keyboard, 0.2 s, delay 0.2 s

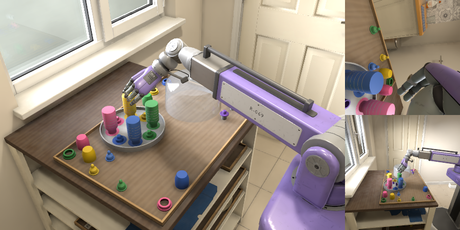R -149 656 963, -53 77 36, -53 3 -85, 35, tips 15 21 122, 21 72 123, 4 70 123, -13 72 120, -27 72 108. Base. Camera 856, -2 61 79, 100 3 0

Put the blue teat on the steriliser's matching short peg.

> a18 f4 s19 k3 q4 l7 x10 thumb 0 2 -1 index 0 -1 0
